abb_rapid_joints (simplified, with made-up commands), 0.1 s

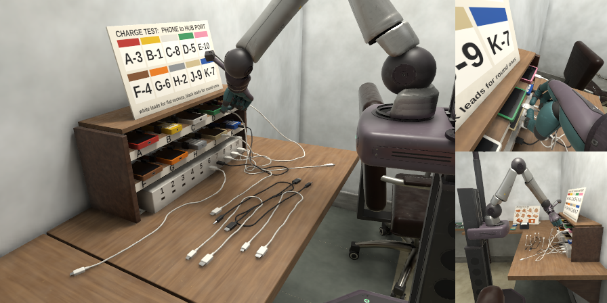R joints 11 35 28 108 101 -61 -8, 565 -41 192, 48 -5 -88, -10 -100 0, 2, tips 18 34 106, 19 57 108, 7 45 64, -10 43 57, -21 41 52. Torso joints 743. Base. Camera 111 922 479, 40 -84 -37, -91 -41 -5
MoveAbsJ [10.8,35.3,28.2,108.0,101.4,-61.2,-7.7], v10, fine, tool0;
g_MoveTo 2.0;
Set_thumb [17.7,34.1,106.2];
Set_index [18.7,57.2,108.3];
Set_middle [6.5,44.9,64.1];
Set_ring [-10.3,43.1,57.2];
Set_little [-21.4,40.9,52.0];
Set_torso [743.4];
Set_base [0.0,0.0,0.0];

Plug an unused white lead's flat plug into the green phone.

MoveAbsJ [10.8,35.5,28.1,107.8,101.3,-61.2,-7.8], v10, fine, tool0;
g_MoveTo 0.0;
Set_thumb [16.7,38.1,104.2];
Set_index [19.4,53.2,106.3];
Set_middle [6.7,44.9,63.5];
Set_ring [-10.3,42.1,57.2];
Set_little [-20.9,40.8,52.2];
